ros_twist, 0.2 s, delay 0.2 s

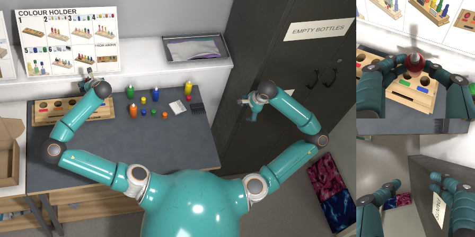R 451 -220 222, 25 6 -97, 94 22 26, 53, tips 0 -36 145, 12 34 147, -12 34 147. L 565 481 175, 65 38 -66, 50 -86 0, 27, tips 0 22 145, 12 -22 146, -12 -23 147. Base. Camera -494 199 1526, 56 -8 -83, 3 -99 11

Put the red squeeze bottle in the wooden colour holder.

right_twist: {linear: {x: 0.000, y: 0.000, z: 0.000}, angular: {x: 0.00, y: 0.00, z: 0.00}}
right_gripper: {position: 0.053}
right_thumb: {thumb_x: 0.000, thumb_y: 0.000, thumb_z: 0.000}
right_index: {index_x: 0.000, index_y: 0.000, index_z: 0.000}
right_middle: {middle_x: 0.000, middle_y: 0.000, middle_z: 0.000}
left_twist: {linear: {x: -0.044, y: 0.194, z: -0.024}, angular: {x: 0.01, y: 0.04, z: 0.12}}
left_gripper: {position: 0.013}
left_thumb: {thumb_x: 0.000, thumb_y: 0.000, thumb_z: 0.000}
left_index: {index_x: 0.000, index_y: 0.000, index_z: 0.000}
left_middle: {middle_x: 0.000, middle_y: 0.000, middle_z: 0.000}
cmd_vel: {linear: {x: 0.000, y: 0.000}, angular: {z: 0.00}}
